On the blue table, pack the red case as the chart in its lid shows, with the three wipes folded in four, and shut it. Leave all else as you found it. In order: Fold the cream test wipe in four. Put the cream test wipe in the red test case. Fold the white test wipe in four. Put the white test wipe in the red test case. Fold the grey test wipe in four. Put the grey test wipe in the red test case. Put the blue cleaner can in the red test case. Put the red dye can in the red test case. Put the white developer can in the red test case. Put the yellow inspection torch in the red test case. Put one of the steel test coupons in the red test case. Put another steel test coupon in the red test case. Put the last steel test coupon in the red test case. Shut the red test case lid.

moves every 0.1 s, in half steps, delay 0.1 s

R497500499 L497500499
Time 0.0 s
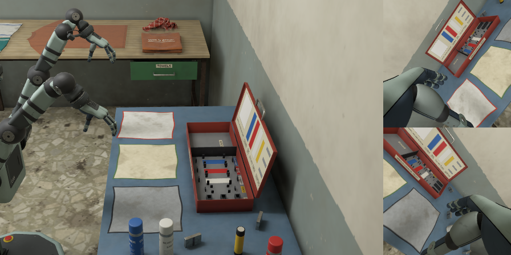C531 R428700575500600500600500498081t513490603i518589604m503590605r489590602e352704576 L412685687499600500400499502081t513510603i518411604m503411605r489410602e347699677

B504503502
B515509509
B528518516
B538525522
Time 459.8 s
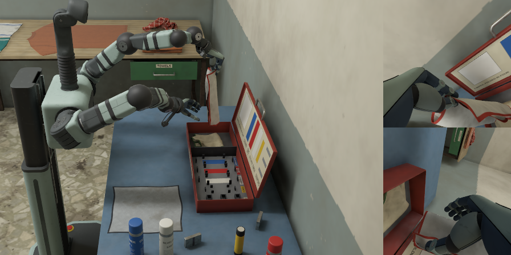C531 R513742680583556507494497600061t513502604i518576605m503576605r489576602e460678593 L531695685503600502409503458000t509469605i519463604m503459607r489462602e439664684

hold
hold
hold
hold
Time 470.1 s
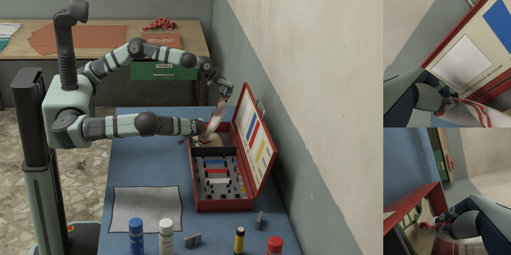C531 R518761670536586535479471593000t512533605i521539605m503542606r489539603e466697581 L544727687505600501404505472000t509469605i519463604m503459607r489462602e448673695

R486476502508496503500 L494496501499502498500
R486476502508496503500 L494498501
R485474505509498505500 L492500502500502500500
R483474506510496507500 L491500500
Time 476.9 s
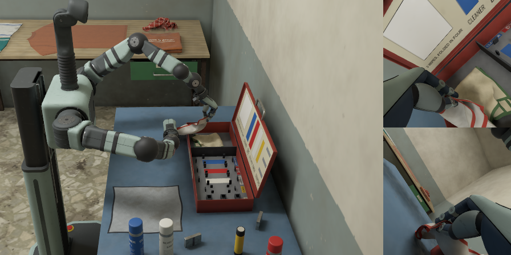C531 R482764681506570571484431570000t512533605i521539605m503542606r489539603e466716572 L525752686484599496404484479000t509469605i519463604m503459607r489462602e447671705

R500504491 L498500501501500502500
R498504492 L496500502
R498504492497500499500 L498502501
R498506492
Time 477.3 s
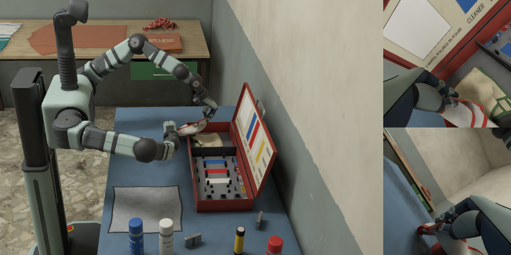C531 R482765679506571570483432571000t512533605i521539605m503542606r489539603e466716570 L525752686483599497404483479000t509469605i519463604m503459607r489462602e447672705

R498506492 L496500500
R498506490499500498500 L496500500
R498504490 L498500501
R498504492497500499500 L498502501498500501500
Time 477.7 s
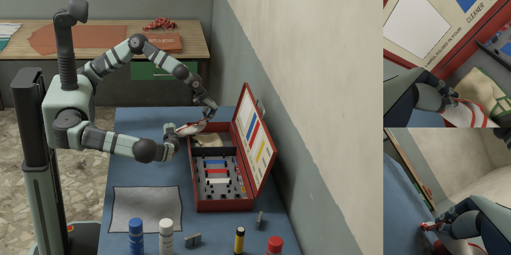C531 R482767677507572569483433572000t512533605i521539605m503542606r489539603e465716569 L525753686484599497404483479000t509469605i519463604m503459607r489462602e447672705

R498506492
R498506492497502499500 L498500501
R498506492 L498500501
R498504492497500499500 L497502499
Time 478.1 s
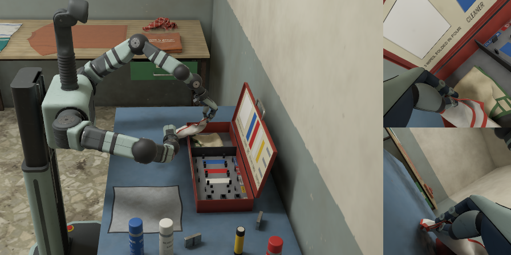C531 R483768675508573568483434573000t512533605i521539605m503542606r489539603e465715568 L525753686483598496404482479000t509469605i519463604m503459607r489462602e447672705

R498506492497500499500 L496502500501500502500
R498506492497500499500
R500506491495500498500 L498502501
R500504491495502498500
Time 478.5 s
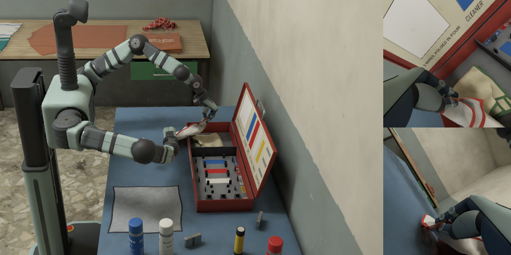C531 R483770673508575566483436575000t512533605i521539605m503542606r489539603e465715567 L525754686482598496404482479000t509469605i519463604m503459607r489462602e448673705

R499504494496502500500
R497506493496500500500 L496502502498500501500
R498506492495500498500
R498506492 L496502500501500502500
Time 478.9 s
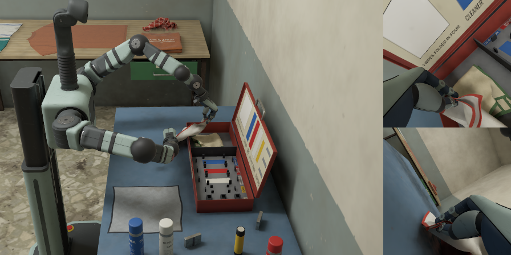C531 R483771671510577563483439577000t512533605i521539605m503542606r489539603e464714567 L525755686482598496404481479000t509469605i519463604m503459607r489462602e448673705

R498506492497502497500
R498506492495502498500 L497502499
R499504494495500498500 L498502501498500501500
R499506494495500498500
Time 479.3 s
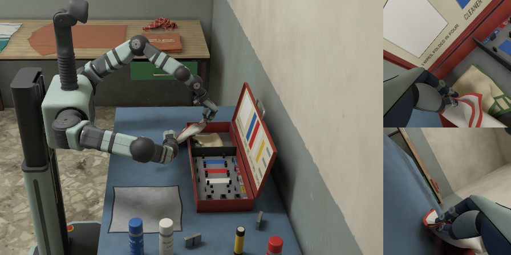C531 R483773669511579561483442579000t512533605i521539605m503542606r489539603e464713566 L524755686481598496404480479000t509469605i519463604m503459607r489462602e448673705

R498506492 L496500502
R498506492496502500500 L496500502
R498506492 L497500499501500502500
R497504493497500497500
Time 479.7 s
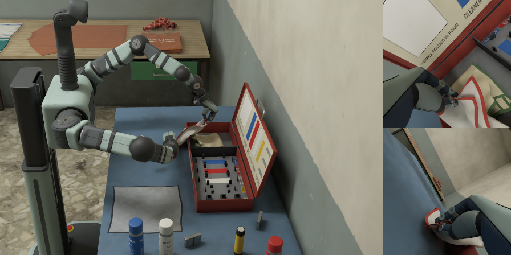C531 R484774668512581558483444581000t512533605i521539605m503542606r489539603e464712565 L524756686480598495404480479000t509469605i519463604m503459607r489462602e448674705

R498504492495500498500 L498502501
R500504496
R497502499e498508496
hold
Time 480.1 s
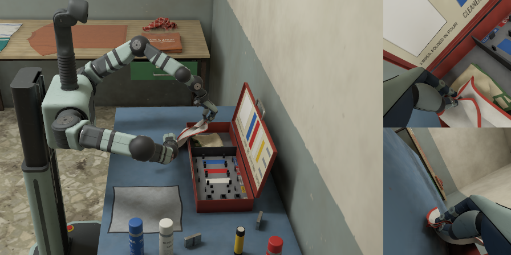C531 R484776666513582556482446583000t512533605i521539605m503542606r489539603e464711565 L524756686479598496405479479000t509469605i519463604m503459607r489462602e449674705

hold
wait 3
L498498501
hold
hold
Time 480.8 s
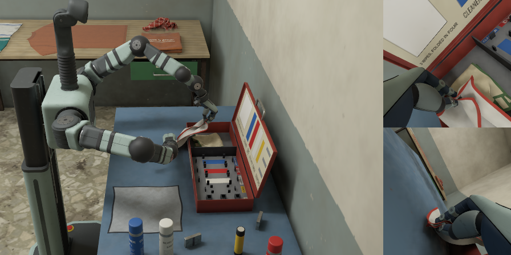C531 R484776666513582556482446583000t512533605i521539605m503542606r489539603e463712564 L524756686480598496405479479000t509469605i519463604m503459607r489462602e449674705

hold
hold
L498498501498498501500
L498498501497494503500
R497500499502500499500 L498500501498490505500
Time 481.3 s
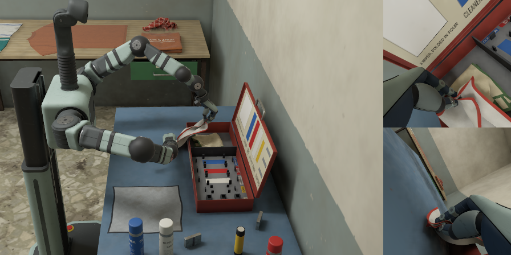C531 R484776666513582556482446583000t512533605i521539605m503542606r489539603e463712564 L524756686479598495405478478000t509469605i519463604m503459607r489462602e449674705

L498500501498488505500
R498498496502500499500 L498500501496488506500
L498500501496486506500
R497500497503498501500 L499500503497486508500
